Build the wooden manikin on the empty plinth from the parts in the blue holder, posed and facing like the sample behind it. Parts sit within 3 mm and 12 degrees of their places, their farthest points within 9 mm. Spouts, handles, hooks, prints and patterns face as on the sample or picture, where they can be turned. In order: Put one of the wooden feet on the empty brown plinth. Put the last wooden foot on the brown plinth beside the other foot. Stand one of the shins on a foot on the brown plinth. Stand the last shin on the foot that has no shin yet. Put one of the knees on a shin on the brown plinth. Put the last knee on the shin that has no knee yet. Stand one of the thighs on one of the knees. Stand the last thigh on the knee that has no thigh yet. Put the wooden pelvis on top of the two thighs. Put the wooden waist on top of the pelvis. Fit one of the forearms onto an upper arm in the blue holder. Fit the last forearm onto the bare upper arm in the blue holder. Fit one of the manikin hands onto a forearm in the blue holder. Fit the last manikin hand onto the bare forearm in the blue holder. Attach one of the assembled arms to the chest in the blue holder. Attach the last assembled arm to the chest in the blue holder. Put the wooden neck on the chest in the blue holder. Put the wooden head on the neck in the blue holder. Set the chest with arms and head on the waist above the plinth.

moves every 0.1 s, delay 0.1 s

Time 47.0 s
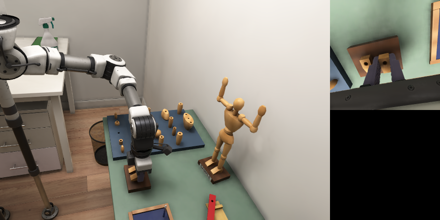C536 R493670375500600500530500404020e455607457

R500513500
R500514500
R500512500
hold
hold
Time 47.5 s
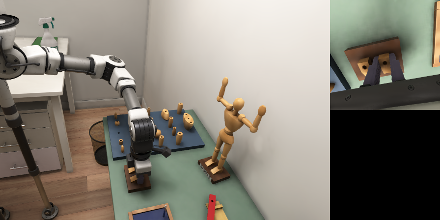C536 R493673375501600500530500404020e455608456

R499505500
R499501500500500501510
R499500500
hold
hold
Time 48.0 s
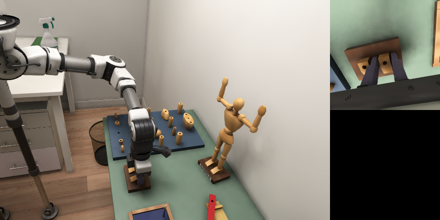C536 R493673375500600500530500404030e455608456

hold
hold
R500488500500500500504
R501476501e501492502
R503463507500497500500e500486506
R506456515500494500500e497481512
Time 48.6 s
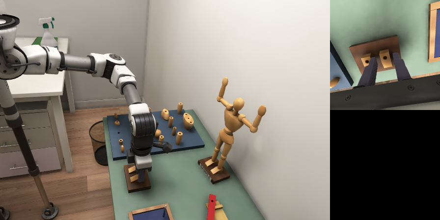C536 R493666376500600500530500405034e455606457

R510458527500494500500e492480517
R514466537500494500500
R517475545500493500500
R518482549500493500500
R519489551500494500500
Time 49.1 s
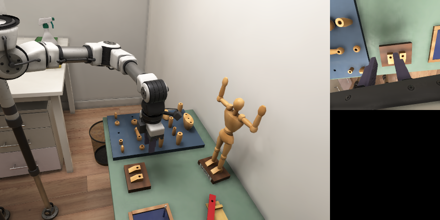C536 R500647394500600500541500409034e450597466

R519493551500494500500e481497517
R519497552500493500500e483498514
R519500552500493500500e485497512
R519503552501494500500e488499509
R518506551501494500500
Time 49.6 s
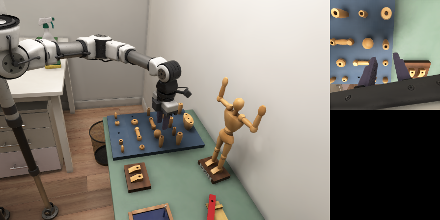C536 R511645422500600499552500415034e440594476

R518510551500493500500
R518514550500494500500
R517519545500494500500
R514525538501494499500
R508533523501496499500
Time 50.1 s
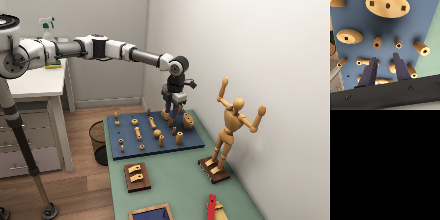C536 R520652448499600499562500421034e436595478

R503537509
R501533501
R500524499
R500512499
Re499506499
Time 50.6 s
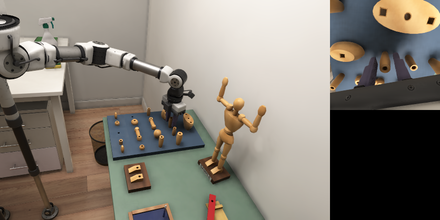C536 R522668452500600500564500423034e436602477

hold
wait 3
R500500500500500500466
hold
hold
hold
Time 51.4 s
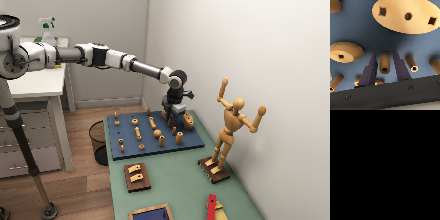C536 R522668452500600500564500423034e435603477

hold
hold
hold
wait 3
R500491500
R499480499500498500500
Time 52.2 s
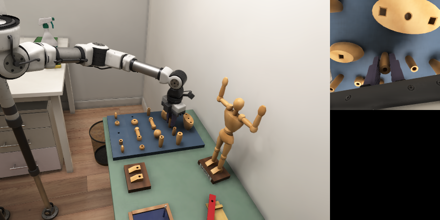C536 R522668452500600500564500423019e435603477

R497469494500493500500
R494465486500488500500
R489468476500484500500
R485477467499482501500
R483484462499481501500
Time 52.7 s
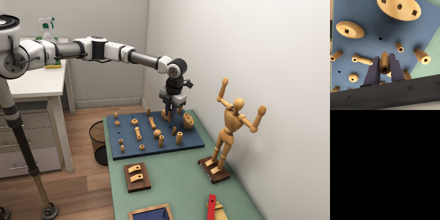C536 R518652444500600500578500437019e435597479

R482489459500481500500
R481493459500481500500e504506496
R481496459499481500500
R481499458499481501500
R481501458500481501500
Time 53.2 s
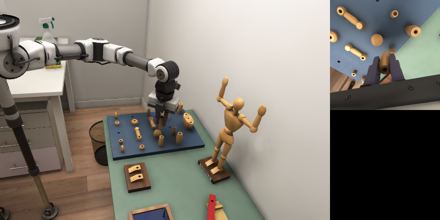C536 R508647422501600500595499468019e436598477

R480504458500481500500
R480505459500480500500
R481507459499480500500e512515486
R482510460499481500500
R482514461500482500500
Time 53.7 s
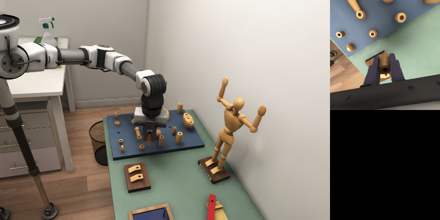C536 R497650400500600500600500504019e442603472

R483516464500482500500e514506485
R487515472499486500500e512496490
R492512482499490500500e508497493
R496507491
R498502497500498500500
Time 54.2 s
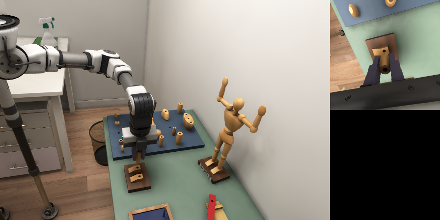C536 R490658385500600500596500529019e449605465

R500500500
hold
hold
R500504501
R500508501
R500510500
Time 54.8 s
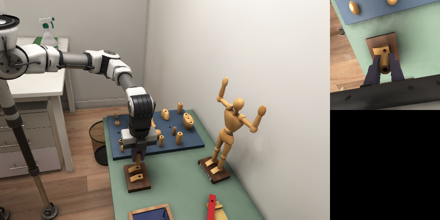C536 R490658385500600500595500530019e449606465

R500510500
R500510500
R500511500
R500513500
R500513500
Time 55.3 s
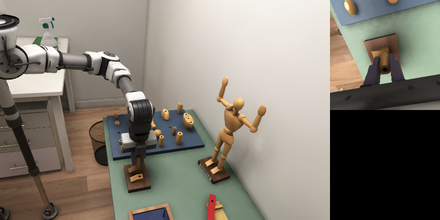C536 R490663385500600500595500530019e448608465

R500510500
hold
hold
R500504501
R500500501501500501511
hold
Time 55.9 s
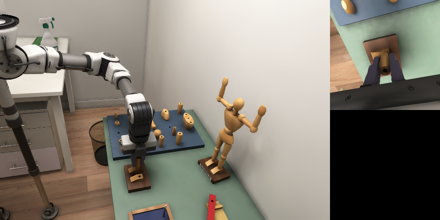C536 R490665385501600500595499530019e448609464

hold
R500499500
hold
hold
hold
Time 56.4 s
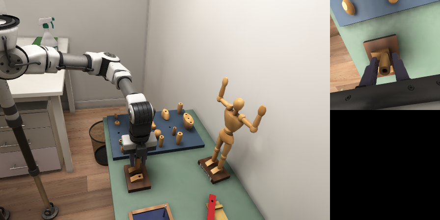C536 R490664385500600501595500530030e448608464

hold
R500489500500500500504
R500476500
R501462502
R503453505
R510454516e499465511
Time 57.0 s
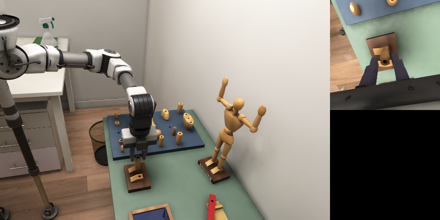C536 R491655385500600501595500530030e450603465

R517463528e493465515
R523478538
R527494544
R528509545
R526521543
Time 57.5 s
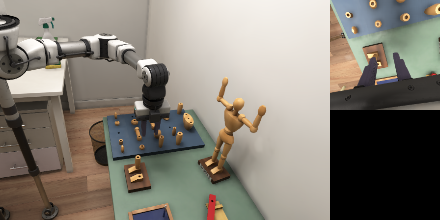C536 R500639401500600501596500530034e446590472

R522532537
R518540530
R511546517e494523500
R504547507e495525498
R500538501
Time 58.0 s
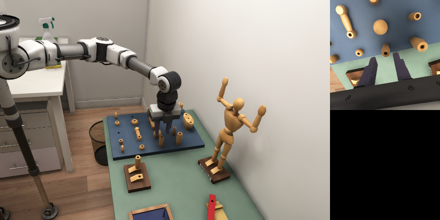C536 R511656419499600500596501530034e441598474

R499525499
R500512499
hold
hold
R500500500499500500500
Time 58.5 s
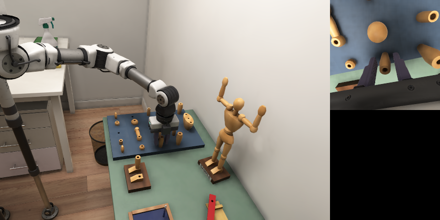C536 R511669419500600501595500530034e440604473

hold
hold
R500499500500500500466
hold
R500500500
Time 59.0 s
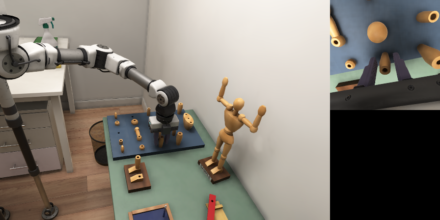C536 R511668419500600500595501530034e440604473

hold
hold
hold
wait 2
R500491500
R500480499
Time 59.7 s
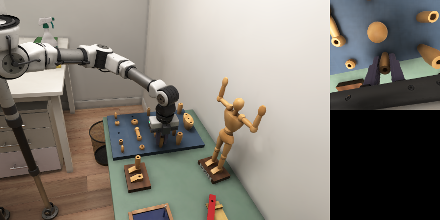C536 R511668419500600500595501530020e440604473

R498468495
R495460489
R492456481
R489458473500500500500e510484495
R486465464
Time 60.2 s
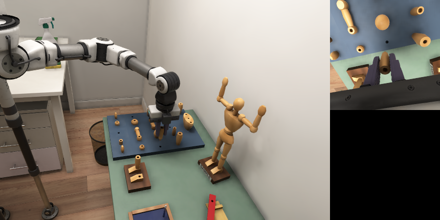C536 R509651414500600500595500530020e442595474

R484473458
R481485454
R481496452
R481510453
R482522457
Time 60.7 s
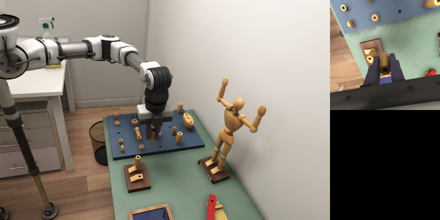C536 R500639392500600500595500530020e451591466

R486533466e512520482
R491538476e507523486
R495532487e502518493
R498522496e499513497
R499512499e499506499
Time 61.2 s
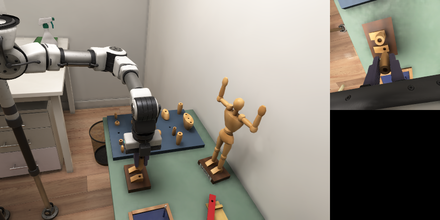C536 R493655376500600500595500530020e457599458

R500504500e500500500
Re500500500
hold
R500500500
R500504501
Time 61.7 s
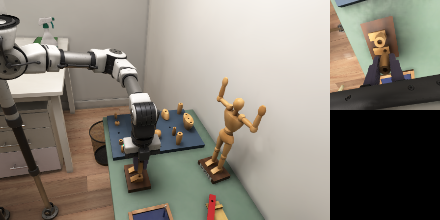C536 R493658375500600500595500530020e457601458

R500508501
R500510501
R500510500
R500510500
R500511500
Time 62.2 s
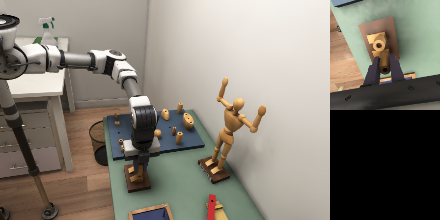C536 R493662376500600500595500530020e456603458

R500513500
R500514500
R500511500501500501500
hold
hold
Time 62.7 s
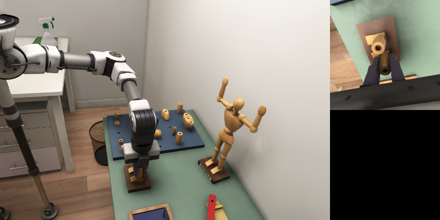C536 R493665375500600500595500530020e456604457

R500504501
R500500501500500500511
R500499501
hold
hold
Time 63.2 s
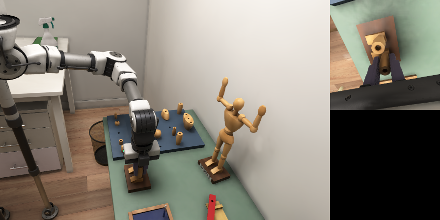C536 R494664376500600500595500530027e456604457

hold
hold
R500491500500500500505
R500480500
R500468500
R499461503
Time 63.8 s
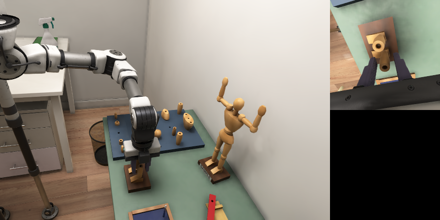C536 R494660376500600500595500530035e456601458

R499467514e495486510
R499480525e487493517
R499497536e478501524
R499510544
R498519546
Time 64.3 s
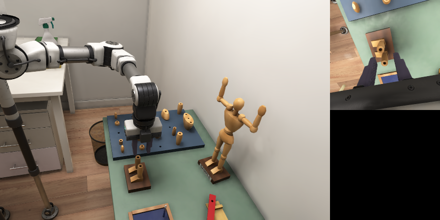C536 R493647386500600500595500530035e451596465

R498524544
R498529541
R499532536
R499532527
R499531516
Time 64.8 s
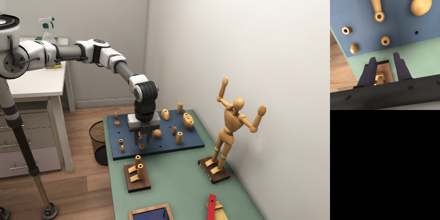C536 R492661408500600500595500530035e435601478

R500526507e493514500
R500519502
R500510500
hold
hold
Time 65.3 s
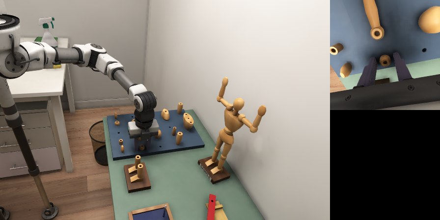C536 R492673413500600500595500530035e431606478

hold
R500500500500500500465
hold
hold
hold
hold
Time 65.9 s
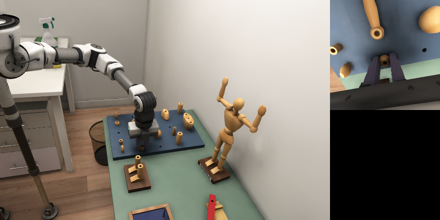C536 R492673413500600500595500530021e431606478

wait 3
R500490500
R500479499
R500468492
R499461483
R498461471
